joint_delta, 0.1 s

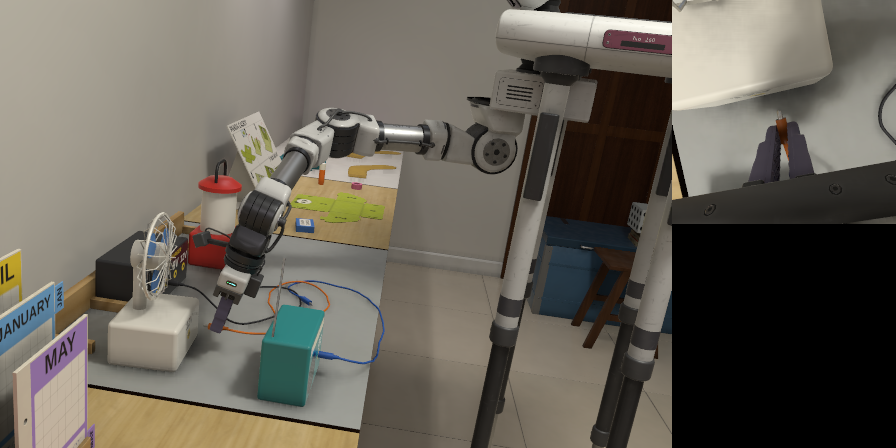R joints -29 93 -109 71 -97 71 -95, 583 567 838, 26 8 -96, 32 -95 0, 10. Torso joints 667. Base. Camera 38 1518 1367, 33 -90 -28, -92 -37 11

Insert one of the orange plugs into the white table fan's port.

R466484500440502497481490 B500500500
